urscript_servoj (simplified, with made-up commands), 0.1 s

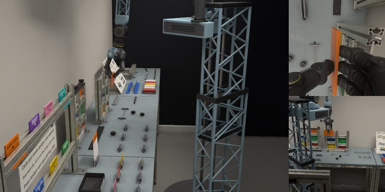R joints -31 54 3 122 -1 -8 -10, 522 318 1100, 15 14 -98, 71 67 21, 2, tips 0 -16 176, 30 9 178, 0 9 177, -30 8 178. Torso joints 926. Base. Camera -1246 1717 1621, 70 -66 -28, -69 -73 1
servoj([-0.5423, 0.9356, 0.0462, 2.1348, -0.0242, -0.1348, -0.1659])
rq_move(252)
set_thumb([0.000, -0.016, 0.176])
set_index([0.030, 0.009, 0.178])
set_middle([0.000, 0.009, 0.177])
set_ring([-0.030, 0.008, 0.178])
set_torso([0.926])
set_base([0.000, 0.000, 0.0000])

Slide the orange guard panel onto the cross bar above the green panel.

servoj([-0.4227, 0.8935, 0.0711, 2.0913, -0.0872, -0.0353, -0.2067])
rq_move(254)
set_thumb([0.000, -0.005, 0.171])
set_index([0.030, 0.003, 0.176])
set_middle([0.000, 0.006, 0.176])
set_ring([-0.030, 0.002, 0.176])
set_base([0.000, 0.000, -0.0002])
